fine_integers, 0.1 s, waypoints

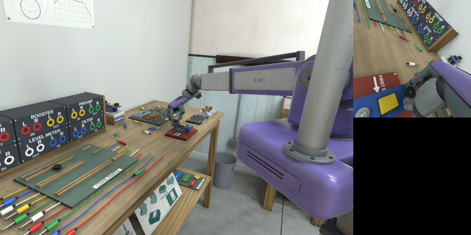R 732 128 67, -1 0 -100, 18 98 0, 17, tips 14 32 121, 25 64 123, 6 64 123, -8 28 67, -17 30 58. Base. Camera -312 568 466, 87 -37 -32, -38 -92 5
73232,12829,6660,-2757,-31223,29,1681,1444,3191,12137,2491,6370,12303,605,6374,12253,-792,2813,6728,-1650,2995,5813,0,0,0

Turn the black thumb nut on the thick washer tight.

73157,12873,6745,-10950,-29433,114,178,1654,4590,11621,2213,5506,12074,584,5604,11949,-798,2842,6429,-1646,3098,5800,-5,46,-8
